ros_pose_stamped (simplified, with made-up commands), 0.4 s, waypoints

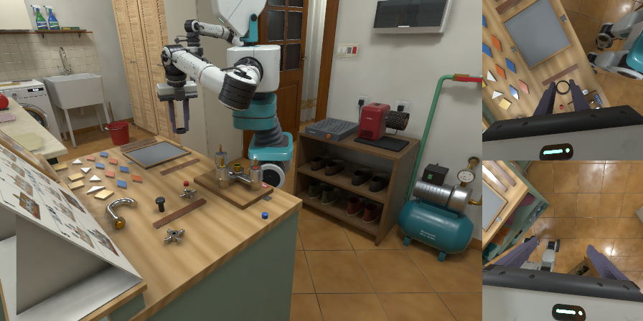R 384 -215 260, 0 0 -100, 0 -100 0, 128. L 282 342 168, 9 -13 -99, -84 -55 0, 35. Base. Camera -96 1261 481, 15 -89 -42, -99 -15 -2
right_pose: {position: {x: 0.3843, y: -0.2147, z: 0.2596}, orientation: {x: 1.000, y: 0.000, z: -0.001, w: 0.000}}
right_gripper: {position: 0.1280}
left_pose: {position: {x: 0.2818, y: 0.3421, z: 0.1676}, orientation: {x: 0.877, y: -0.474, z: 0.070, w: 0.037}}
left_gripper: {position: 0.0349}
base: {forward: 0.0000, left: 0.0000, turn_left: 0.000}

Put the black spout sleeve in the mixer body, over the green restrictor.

right_pose: {position: {x: 0.3843, y: -0.2148, z: 0.2596}, orientation: {x: 1.000, y: 0.000, z: 0.000, w: 0.000}}
left_pose: {position: {x: 0.2822, y: 0.3418, z: 0.1679}, orientation: {x: 0.878, y: -0.472, z: 0.071, w: 0.036}}
left_gripper: {position: 0.0250}
base: {forward: 0.0000, left: 0.0000, turn_left: 0.241}
